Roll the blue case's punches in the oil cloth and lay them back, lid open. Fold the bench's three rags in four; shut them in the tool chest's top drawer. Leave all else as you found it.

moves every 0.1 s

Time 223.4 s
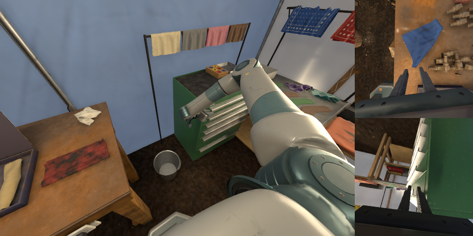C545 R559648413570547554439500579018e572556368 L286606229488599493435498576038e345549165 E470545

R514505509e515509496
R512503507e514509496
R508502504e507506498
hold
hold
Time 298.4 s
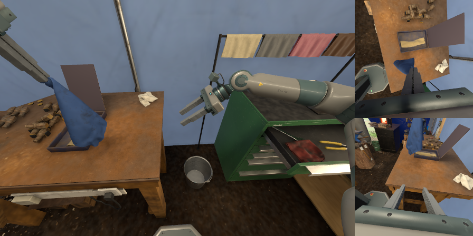C542 R503592351423564496494500600060e631551316 L398540338498595531494469595002e346511261 E497542

hold
hold
hold
hold
hold
hold
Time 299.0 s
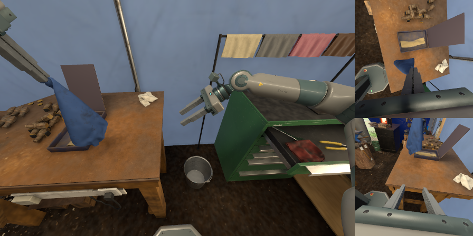C542 R503592351423564496494500600060e631551316 L398540338498595531494469595002e346511261 E497542

hold
hold
hold
R499500498500500501500 L501499499500497499500
R496500498 L501499499500492498500
R493500496500500503500 L501499499501486496500
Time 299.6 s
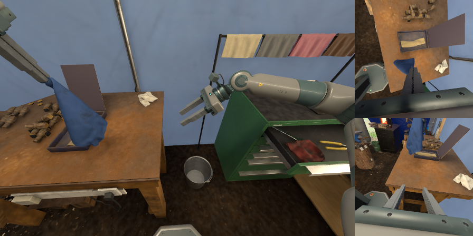C542 R502592351423564496494500600060e631551316 L398540338498595531491469595002e346511261 E497542

R490500495500500504500 L501499499501481494500
R489501494500500504500 L501499499501477493500
R487501494500500504500 L502499498501476492500
R487501494500500504500 L502499498500475492500e501496499
R487501494500500505500 L502499498501475492500
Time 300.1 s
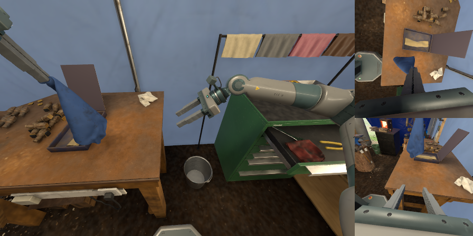C542 R498592349420560495494500600060e629554317 L399540338498595531463470588002e346510261 E497542

R487500494500500505500 L501499499500475492500
R487500494500500505500 L502499499501475492500
R487500494500500504500 L502499499501475491500
R487501494500500504500 L501499499501475491500
R488501494500500504500 L501499499501475492500e502496499
